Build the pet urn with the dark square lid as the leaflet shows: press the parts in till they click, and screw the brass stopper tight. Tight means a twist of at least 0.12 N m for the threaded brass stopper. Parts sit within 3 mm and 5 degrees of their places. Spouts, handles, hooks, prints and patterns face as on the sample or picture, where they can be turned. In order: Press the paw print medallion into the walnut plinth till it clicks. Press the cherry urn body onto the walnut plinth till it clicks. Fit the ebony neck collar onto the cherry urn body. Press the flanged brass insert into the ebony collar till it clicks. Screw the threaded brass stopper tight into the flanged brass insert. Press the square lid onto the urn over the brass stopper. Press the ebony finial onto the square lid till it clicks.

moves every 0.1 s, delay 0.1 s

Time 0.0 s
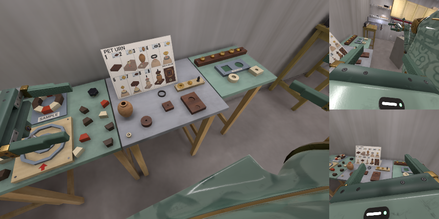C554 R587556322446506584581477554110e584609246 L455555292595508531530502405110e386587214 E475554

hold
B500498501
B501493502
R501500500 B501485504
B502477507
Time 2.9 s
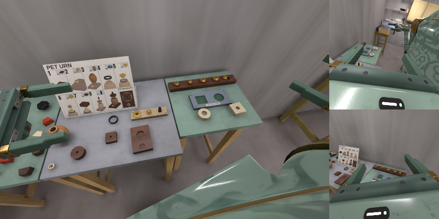C554 R588556322446506584581477554110e584609246 L455555292595508531530502405110e386587214 E475554

hold
hold
hold
E509500
E533498
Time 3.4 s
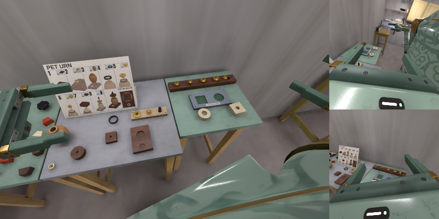C554 R588556322446506584581477553110e584609245 L455555292595508530530502405110e386587215 E475554

E565497
E593495
E606495
E597495
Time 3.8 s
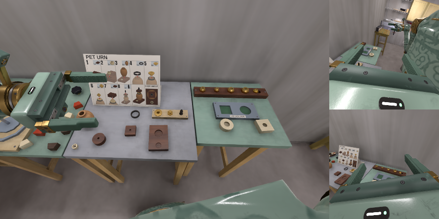C553 R608556295471506596593477530110e584609222 L473555302600508504504502400110e385587246 E491553

E568497
hold
hold
hold
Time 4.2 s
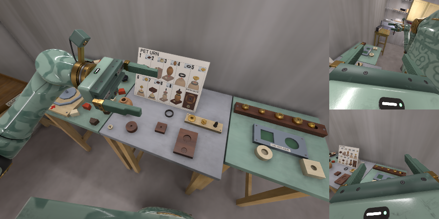C552 R622556262499506600597477502110e578610199 L494556307597508475475502403110e394587278 E508552

hold
hold
hold
L496505502500498501460
L491512504500495503460
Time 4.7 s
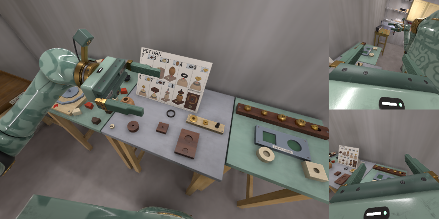C552 R622556261500506600597477501110e578610198 L494556307596508475474502403109e394587279 E508552

L484522507500490506460
L479531510499487508468
L476536512499485509500
L474537513499484510500
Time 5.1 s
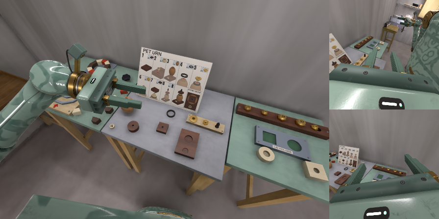C552 R622556261500506600597477501110e578610198 L487566311598516490490499401038e387585271 E508552

L473537513499484510500
L473537513499484510500
L473538513500484510500
L473538513499484510500e488489476
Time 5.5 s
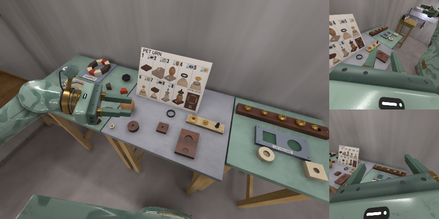C552 R622556261500506600597477501110e578610198 L476582317595530513514498401038e377580257 E508552

L473538513498484510500e491491479
L472537512497484510500e492491482
L471537512496484510500e493492485
L471537512495484509500
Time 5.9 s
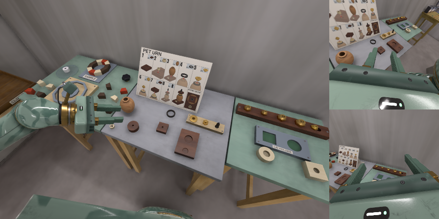C552 R622556261500506600597477501110e578609198 L464598322584543533537498407038e373576248 E508552

L472537511495484508500
L471537511495484509500
L471537511494484509500
L471537510494483508500
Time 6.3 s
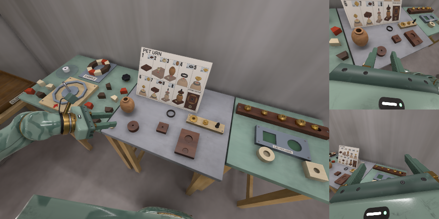C552 R622556261500506600597477501110e578610198 L452614328569555547558498418038e372575243 E508552

L473534509495484508500e511518489
L477531508495485508500
L486528509497490506500
L494526509498495503500
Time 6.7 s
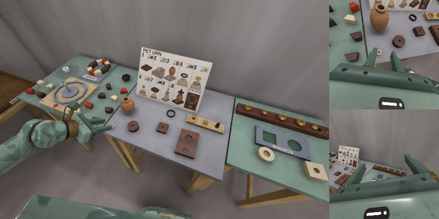C552 R622556261500506600597477501110e578610198 L441628332551565556575499433038e376581239 E508552

L500521509
L503516507
L503509504
hold
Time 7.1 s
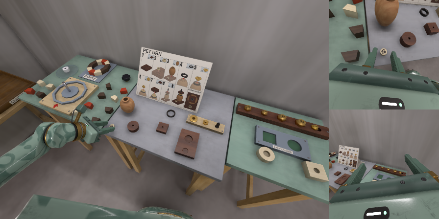C552 R622556261500506600597477501110e578610198 L442637335549567556576499435038e380587241 E508552

hold
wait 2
L502501502
L504502503501500500500
L504502504
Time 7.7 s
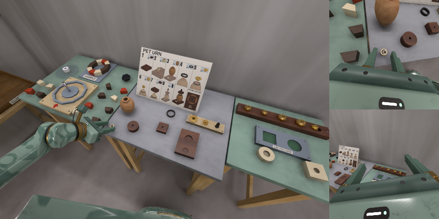C552 R622556261500506600597477501110e578610198 L442637336549567557576499435038e381588242 E508552

L503502504501500501500
L502501503
L501500502
hold
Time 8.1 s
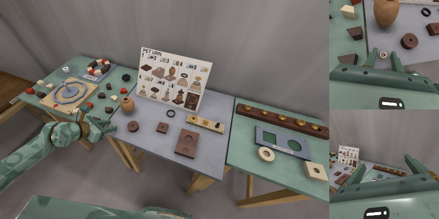C552 R622556261500506600597477501110e578610198 L443638338548566558576501435038e383590243 E508552

hold
L501500499500500500462
hold
L500500500
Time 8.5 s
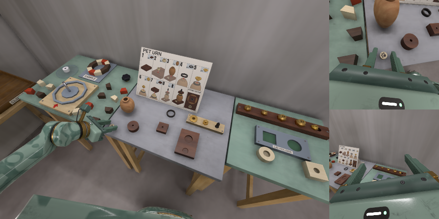C552 R622556261500506600597477501110e578610198 L443638338548566558576501435023e383590243 E508552

hold
L500499500
L501493499
L504487498500501500500
L512485495500505500500
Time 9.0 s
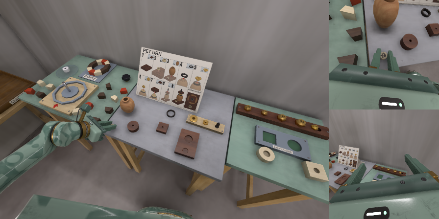C552 R622556261500506600597477501110e578610198 L444637338548566558576501435019e383590243 E508552

L521486492500510500500
L532486488500515499500
L540486485500517499500
L542489483500518500500
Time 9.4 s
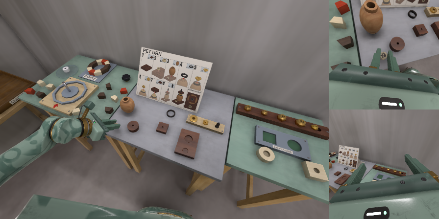C552 R622556261500506600597477501110e578610198 L452631334555566551567501426019e381587247 E508552

L542493483499519500500
L543497483499519499500
L544499482500519499500
L544499481500518499500
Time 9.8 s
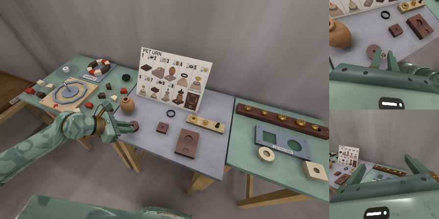C552 R622556261500506600597477501110e578610198 L470628327566567534545501411019e384589255 E508552

L543499481500518499500
L543499482500519499500
L542499482500519500500
L541499482499518500500
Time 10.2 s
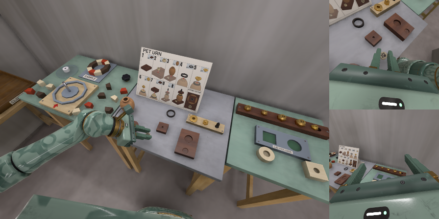C552 R622556261500506600597477501110e578610198 L489628319573566515519501402019e392594265 E508552

L541499482499518500500
L541499482500518500500
L538499483500517500500
L529499487500512499500
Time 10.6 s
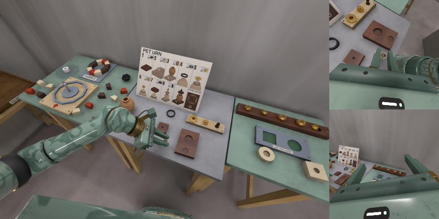C552 R622556261500506600597477501110e578610198 L507628311574567495492501400019e404597276 E508552

L518499492500508499500
L508499496
hold
L500500499
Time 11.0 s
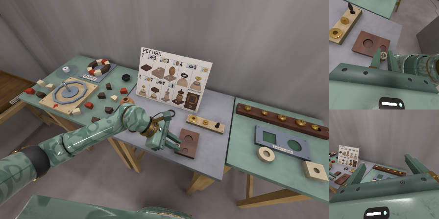C552 R622556261500506600597477501110e578610198 L515628307573566485479501402019e411597281 E508552

hold
L501500500
L508500499e509504499
L515501498
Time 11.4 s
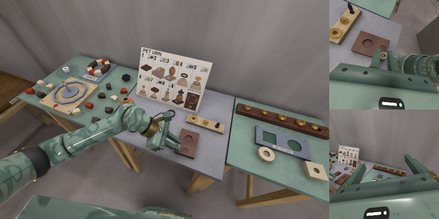C552 R622556261500506600597477501110e578610198 L516628307573566485479501402019e412598281 E508552

L518505497
L517508497
L511508498
L505507499
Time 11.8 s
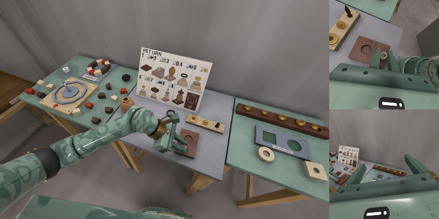C552 R622556261500506600597477501110e578610198 L522630306573566485479501402019e418600281 E508552

L502506499
L500505500
L499503500
L499503500
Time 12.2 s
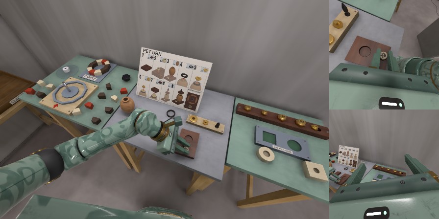C552 R622556261500506600597477501110e578610198 L524633306573566485479501402019e419601281 E508552

L500505500
L500506500
L500507500
L499509500
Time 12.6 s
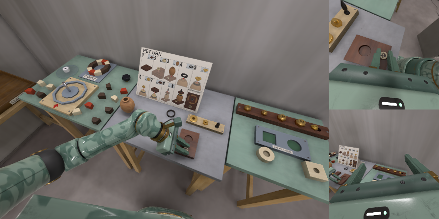C552 R622556261500506600597477501110e578610198 L524635306574566485479501402019e420601280 E508552

hold
L500508500
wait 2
L500504500
L500501500
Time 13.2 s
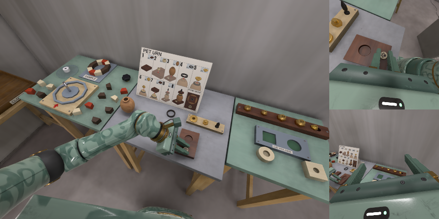C552 R622556261500506600597477501110e578610198 L524635307574565485479501402019e420602280 E508552

L500500500
L500500500500500501518
hold
hold
